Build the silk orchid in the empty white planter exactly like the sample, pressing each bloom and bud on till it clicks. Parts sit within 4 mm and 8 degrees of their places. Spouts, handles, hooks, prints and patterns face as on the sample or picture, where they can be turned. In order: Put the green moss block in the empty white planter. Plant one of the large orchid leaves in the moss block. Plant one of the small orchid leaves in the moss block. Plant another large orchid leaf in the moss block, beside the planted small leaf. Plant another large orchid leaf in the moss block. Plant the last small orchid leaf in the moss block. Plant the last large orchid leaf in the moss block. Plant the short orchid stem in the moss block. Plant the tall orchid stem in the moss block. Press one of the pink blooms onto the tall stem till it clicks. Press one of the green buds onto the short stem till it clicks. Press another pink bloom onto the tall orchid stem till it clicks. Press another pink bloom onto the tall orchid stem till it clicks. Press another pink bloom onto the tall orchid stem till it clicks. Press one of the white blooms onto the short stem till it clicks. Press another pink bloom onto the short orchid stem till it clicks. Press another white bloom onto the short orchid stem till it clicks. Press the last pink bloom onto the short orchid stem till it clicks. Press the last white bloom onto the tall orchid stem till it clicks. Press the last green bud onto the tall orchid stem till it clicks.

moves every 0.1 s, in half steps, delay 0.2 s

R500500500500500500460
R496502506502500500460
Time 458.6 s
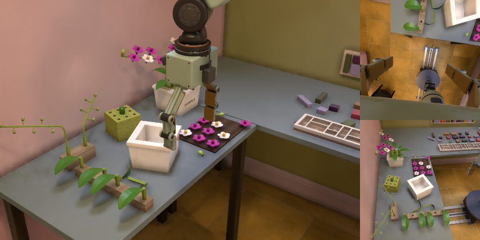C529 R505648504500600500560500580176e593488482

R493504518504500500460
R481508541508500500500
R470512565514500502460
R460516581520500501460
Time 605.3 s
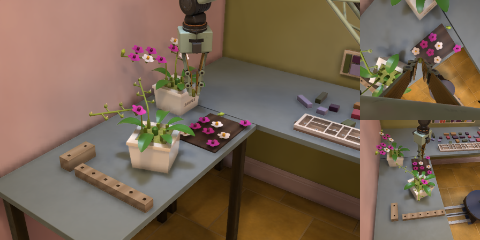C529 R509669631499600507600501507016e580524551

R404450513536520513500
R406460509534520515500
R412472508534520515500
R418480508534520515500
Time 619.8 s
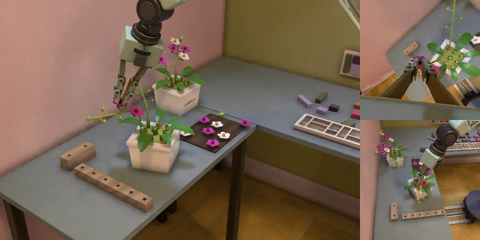C529 R450655576462591516592535518011e568512516

R508490502
R504490498498500500500
hold
hold
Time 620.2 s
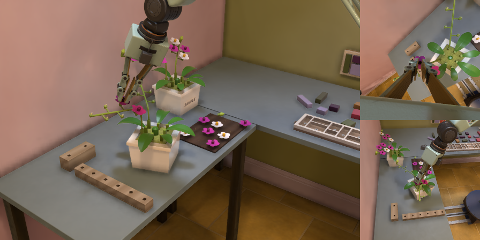C529 R452653576460591514591537517011e570510516

hold
R500502500
R500506502
R498508502
R498508500500500498510
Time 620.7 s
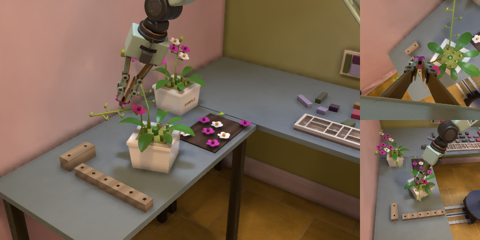C529 R452653576460591514591537517011e570510517

R498504500500500498507
hold
hold
hold
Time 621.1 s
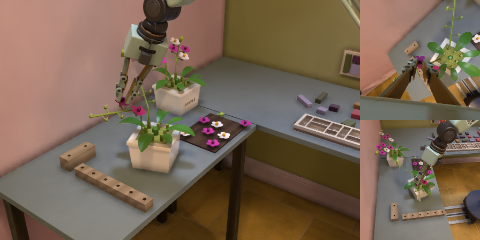C529 R452654577461591513591537517018e570511517

hold
R506488498
R512476496500500500507
R516466496
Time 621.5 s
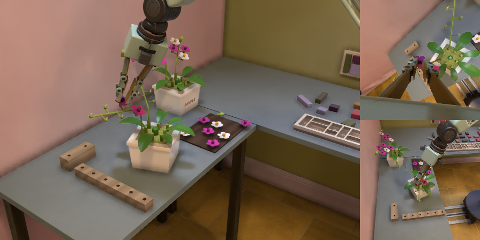C529 R452654576461591513591537517018e570510517

R518472497500500498500
R532484507498500494500
R555498518498498490500
R579512534496498486500
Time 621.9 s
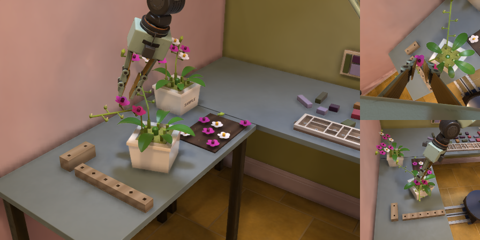C529 R457648576462592513592536517025e574507515

R595520541496498486500
R603526545494500486500
R605534545496500484500
R601546545495498482500
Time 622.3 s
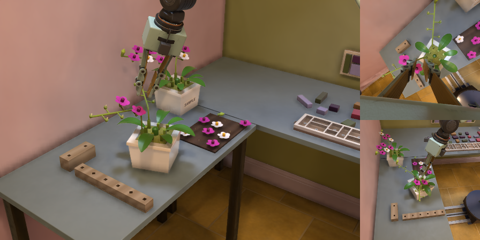C529 R475652584469595510594529517025e581505520

R595558543495498482500
R589568541495500482500
R583576540495500482500
R577582538496498484500
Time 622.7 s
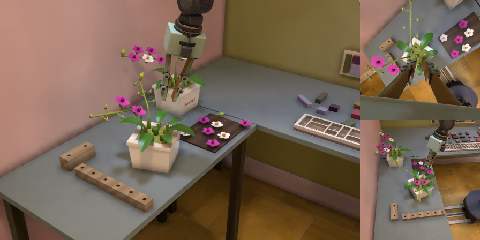C529 R494662593479598507596520518025e584507528

R573586540498498484500
R569586538498500486500
R569586538498500486500
R571588540498500488500
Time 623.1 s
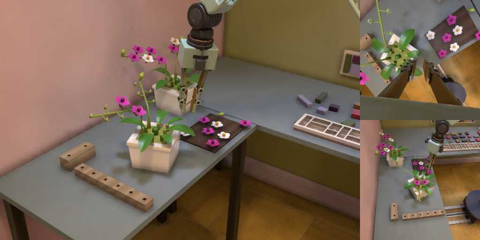C529 R510679601488599503598511518025e582514540

R569588538498500488500
R565586534500498488500
R559580532500498490500
R547568527500500492500
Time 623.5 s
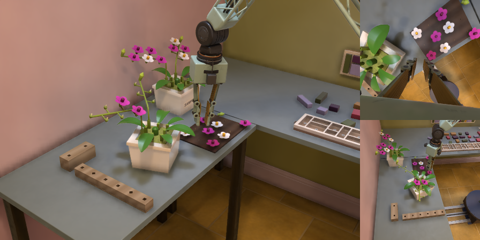C529 R524698608496600500598504519025e580524552

R537556521
R520540511502500496500
R512526506
hold
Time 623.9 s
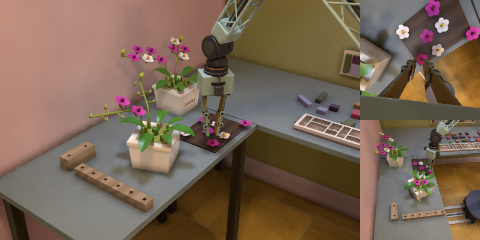C529 R532710613499600499598501519025e579531559

R502504500
R500500500
hold
hold
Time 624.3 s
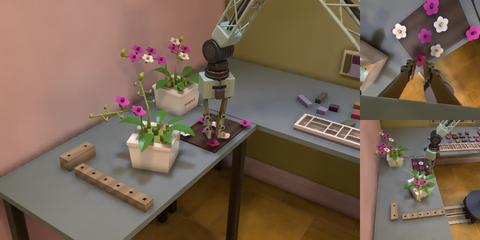C529 R532711613500600500598500519025e579532560

R500508500
R500520500
R500528500500498498500
R500530500
R498522500
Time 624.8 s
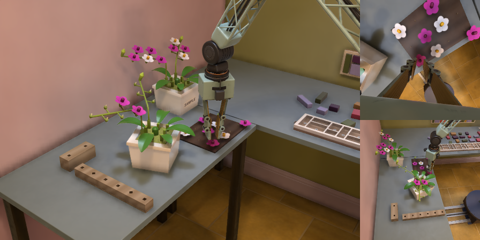C529 R532714613500600500598500519025e577534561

R500516500
hold
hold
hold
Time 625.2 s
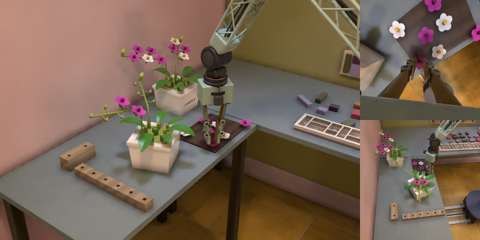C529 R532718613501600500598499520025e576537562

R500500500500500500475
hold
hold
hold
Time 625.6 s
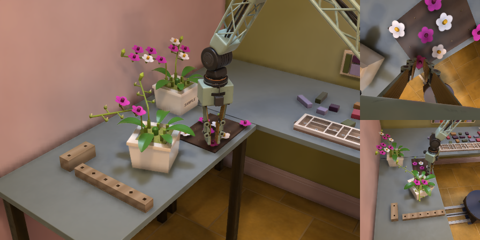C529 R532718613501600500598499520025e576537562

hold
hold
hold
hold
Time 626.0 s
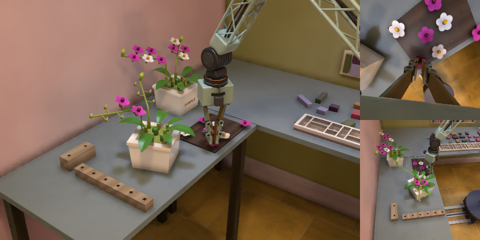C529 R532718613501600500598499520011e576537562

R500486500
R498468500
R494438496500498504500
R484418490500496506500
R469406481500494508500
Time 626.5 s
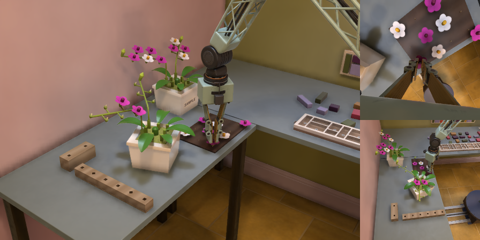C529 R532714613500600500598500520011e578532560

R451408473502492508500
R437414466502492508500
R431420460502492508500
R427426458502492508500
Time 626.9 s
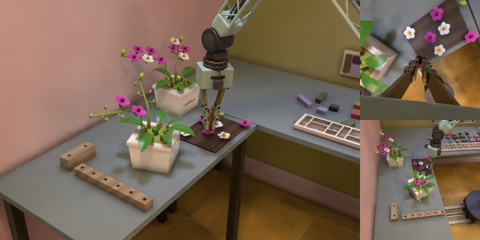C529 R525695609495600502597505525011e582520549

R425430456502492510500
R423434454502492510500
R423434454502492510500
R421434452502492510500
